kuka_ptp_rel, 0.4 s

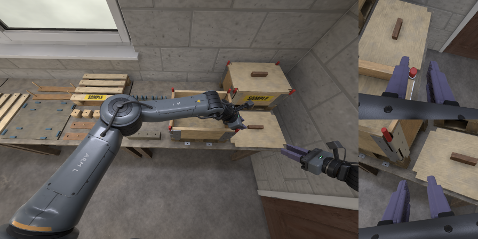R joints 35 110 -66 117 -13 18 -106, 412 -473 317, 58 41 -71, 57 -82 0, 30. L joints 88 -6 -103 67 -31 7 -93, 522 -281 322, 11 -72 -69, -99 -15 0, 30. Torso joints 554. Base. Head 6 62. Camera 224 7 868, 47 5 -88, 11 -99 0

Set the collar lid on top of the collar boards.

L: PTP_REL {A1 0.00, A2 -0.03, A3 -0.01, A4 -0.05, A5 0.01, A6 0.02, A7 -0.01}
SET_base({forward 2.0, left 1.4, turn_left -5.34})
